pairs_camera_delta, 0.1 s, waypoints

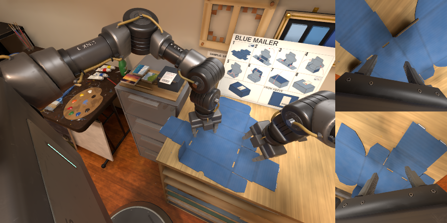R 310 136 588, -8 49 87, 21 86 -47, 74. L 153 85 656, 17 64 75, 98 -22 -3, 73. Base. Camera 584, -3 -65 -76

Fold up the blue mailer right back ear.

R: position x=+40 y=-1 z=-1 rotation rx=+0.0 ry=-4.4 rz=-18.0 | L: position x=-2 y=+6 z=-5 rotation rx=-7.9 ry=-9.2 rz=-12.9 grip=+4 | base forward=+0 left=+0 turn_left=+0.0
